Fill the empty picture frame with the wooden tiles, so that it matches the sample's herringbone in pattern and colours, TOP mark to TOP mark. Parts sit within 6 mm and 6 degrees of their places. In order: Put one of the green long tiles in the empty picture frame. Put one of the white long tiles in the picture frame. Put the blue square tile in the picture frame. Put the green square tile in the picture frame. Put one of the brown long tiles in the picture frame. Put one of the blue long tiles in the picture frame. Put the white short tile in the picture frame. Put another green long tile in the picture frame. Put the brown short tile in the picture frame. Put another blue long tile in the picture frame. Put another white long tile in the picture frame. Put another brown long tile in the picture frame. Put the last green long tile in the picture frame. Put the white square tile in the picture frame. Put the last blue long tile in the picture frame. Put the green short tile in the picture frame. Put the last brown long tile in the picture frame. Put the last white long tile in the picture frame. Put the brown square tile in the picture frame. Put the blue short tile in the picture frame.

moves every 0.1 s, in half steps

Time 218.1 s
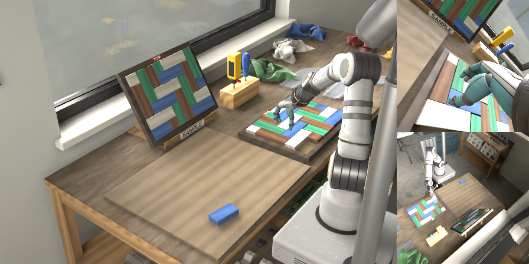C531 R567720618498600496445503583052t512507605i518571606m503571605e599630536

R380498404492512489500
R385498399494512489500
R390498392495510491500
R394498388497506490500
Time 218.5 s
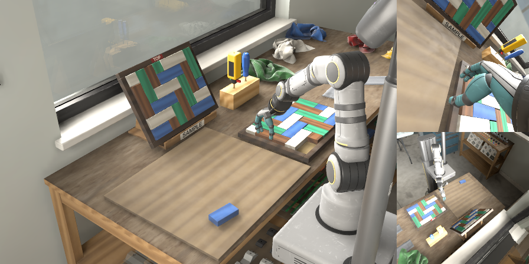C531 R549719603505600492451509586052t512507605i518571606m503571605e589626526

R399498383497504492500
R406500376499502494500
R414500373501500494500
R421500368503498495500
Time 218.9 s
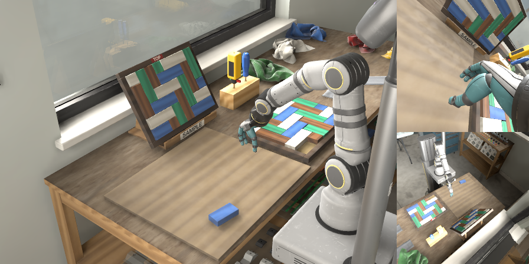C531 R534719584509599492452511587052t512507605i518571606m503571605e586625517

R427500365503496495500
R434500362506492497500
R440500359508490497500
R448500356508488497500
